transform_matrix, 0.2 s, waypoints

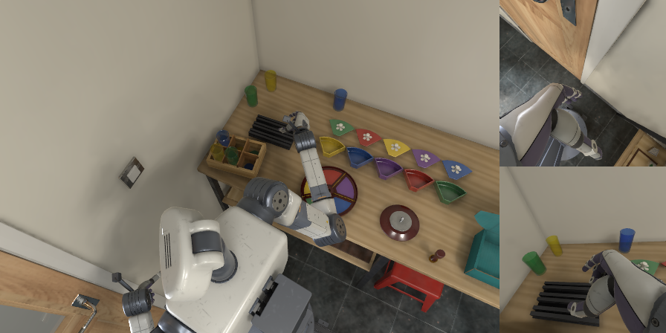R 263 -659 143, 71 -4 -70, -6 -100 0, 44, tips 15 6 124, 15 87 125, 7 43 75, -10 40 66, -22 39 60. L 355 129 96, 12 -71 -70, -34 -69 64, 96, tips 15 12 123, 21 -106 124, 4 -106 125, -13 -107 122, -28 -104 102. Base. Camera -182 72 1430, 32 -33 -89, -84 -53 -10
right matrix: 0.701 -0.061 0.711 0.263 -0.046 -0.998 -0.041 -0.659 0.712 -0.004 -0.702 0.143; gripper: 0.044; thumb: 0.015 0.006 0.124; index: 0.015 0.087 0.125; middle: 0.007 0.043 0.075; ring: -0.010 0.040 0.066; little: -0.022 0.039 0.060
left matrix: 0.932 -0.343 0.117 0.355 -0.164 -0.688 -0.707 0.129 0.322 0.640 -0.698 0.096; gripper: 0.096; thumb: 0.015 0.012 0.123; index: 0.021 -0.106 0.124; middle: 0.004 -0.106 0.125; ring: -0.013 -0.107 0.122; little: -0.028 -0.104 0.102
base: 0.000 0.000 0.000

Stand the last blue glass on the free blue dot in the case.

right matrix: 0.689 -0.233 0.687 0.235 -0.166 -0.972 -0.164 -0.703 0.706 -0.001 -0.708 0.142; gripper: 0.045; middle: 0.007 0.043 0.074; ring: -0.010 0.040 0.065; little: -0.021 0.039 0.058
left matrix: 0.930 -0.346 0.123 0.356 -0.164 -0.691 -0.704 0.129 0.329 0.634 -0.700 0.096
